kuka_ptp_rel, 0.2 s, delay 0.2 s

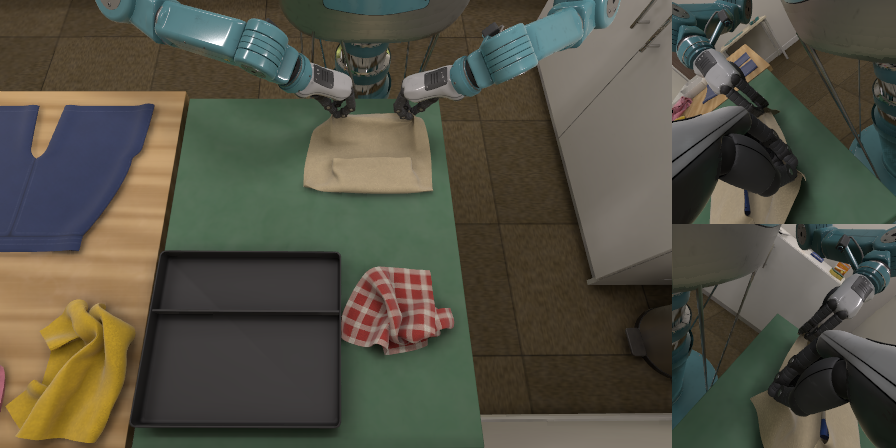R joints 28 42 -52 125 66 -69 -28, 278 -83 53, -15 2 -99, 2 100 2, 0, tips 13 49 121, 21 48 123, 4 55 125. L joints 20 33 -40 123 64 -81 -36, 283 80 53, -15 -2 -99, 3 100 -2, 0, tips 15 -45 122, 21 -56 125, 4 -54 125. Torso joints 289. Base. Camera 795 -90 699, -38 1 -93, 2 100 1

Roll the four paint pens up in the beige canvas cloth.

; hold
